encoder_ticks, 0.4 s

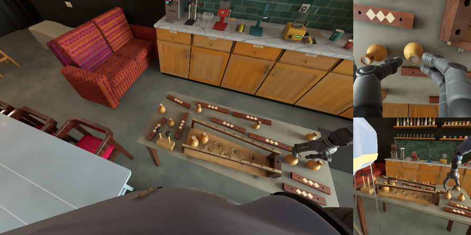R joints 93 92 -125 101 -58 -6 26, 449 -764 124, 1 -1 -100, 32 95 0, 44, tips 0 -34 177, 15 33 178, -15 32 178. Torso joints 888. Base. Camera 125 -8 933, 58 4 -82, 5 -100 -1
3106,3092,626,3194,1388,1974,2344,44,0,-34,177,15,33,178,-15,32,178,888,0,0,2048

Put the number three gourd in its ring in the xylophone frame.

3073,3068,609,3175,1440,1978,2347,43,0,-34,177,15,32,178,-15,32,178,888,0,0,2048
